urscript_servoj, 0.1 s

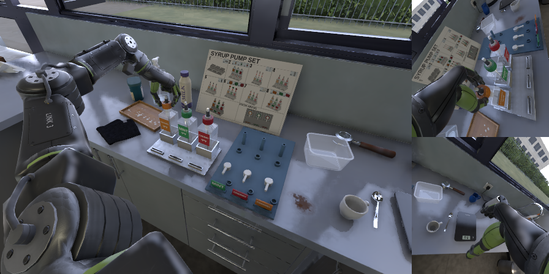R joints 98 23 -62 79 -119 99 -133, 585 -108 371, 0 0 -100, 100 0 0, 96, tips 15 -12 123, 21 106 124, 4 106 125, -13 107 122, -28 104 102. L joints 118 84 -120 51 128 -77 -71, 403 644 183, 0 0 -100, -84 54 0, 28, tips 15 -25 124, 24 -68 125, 5 -68 124, -10 -43 56, -22 -42 51. Torso joints 451. Base. Head 48 41. Camera 78 64 578, 50 56 -65, 74 -67 0
servoj([1.7173, 0.4010, -1.0838, 1.3840, -2.0762, 1.7320, -2.3139]) # right
rq_move(0) # right
set_thumb([0.015, -0.012, 0.123]) # right
set_index([0.021, 0.106, 0.124]) # right
set_middle([0.004, 0.106, 0.125]) # right
set_ring([-0.013, 0.107, 0.122]) # right
set_little([-0.028, 0.104, 0.102]) # right
servoj([2.0681, 1.4657, -2.0881, 0.8894, 2.2280, -1.3379, -1.2318]) # left
rq_move(180) # left
set_thumb([0.015, -0.025, 0.124]) # left
set_index([0.024, -0.068, 0.125]) # left
set_middle([0.005, -0.068, 0.124]) # left
set_ring([-0.010, -0.043, 0.056]) # left
set_little([-0.022, -0.042, 0.051]) # left
set_torso([0.451])
set_base([0.000, 0.000, 0.0000])
set_head([0.8398, 0.7123])

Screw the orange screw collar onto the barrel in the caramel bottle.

servoj([1.7184, 0.3991, -1.0839, 1.3829, -2.0760, 1.7333, -2.3135]) # right
servoj([2.0422, 1.4528, -2.0946, 0.8634, 2.2598, -1.3418, -1.2795]) # left
set_thumb([0.015, -0.023, 0.124]) # left
set_index([0.024, -0.070, 0.125]) # left
set_middle([0.005, -0.070, 0.124]) # left
set_little([-0.021, -0.041, 0.051]) # left
set_base([0.000, 0.000, -0.0004])
